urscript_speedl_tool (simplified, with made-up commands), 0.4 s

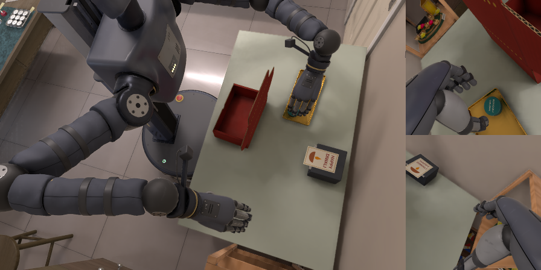R -64 722 71, 3 100 8, 96 -1 -28, 96, tips 15 -12 123, 21 106 124, 4 106 125, -13 107 122, -28 104 102. L 180 901 438, -2 100 -2, 48 3 88, 58, tips 15 -11 124, 21 -83 126, 4 -84 125, -12 -84 122, -27 -86 109. Base. Camera 989, -15 93 34, 99 16 0

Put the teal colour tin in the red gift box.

right: speedl(in_tool([0.000, 0.000, 0.000, 0.00, 0.00, 0.00]), a=5)
right: rq_move(0)
right: set_thumb([0.000, 0.000, 0.000])
right: set_index([0.000, 0.000, 0.000])
right: set_middle([0.000, 0.000, 0.000])
right: set_ring([0.000, 0.000, 0.000])
right: set_little([0.000, 0.000, 0.000])
left: speedl(in_tool([0.005, 0.000, 0.041, 0.00, 0.00, 0.10]), a=5)
left: rq_move(100)
left: set_thumb([0.000, 0.000, 0.000])
left: set_index([0.000, 0.000, 0.000])
left: set_middle([0.000, 0.000, 0.000])
left: set_ring([0.000, 0.000, 0.000])
left: set_little([0.000, 0.000, 0.000])
set_base([0.000, 0.000, 0.000])
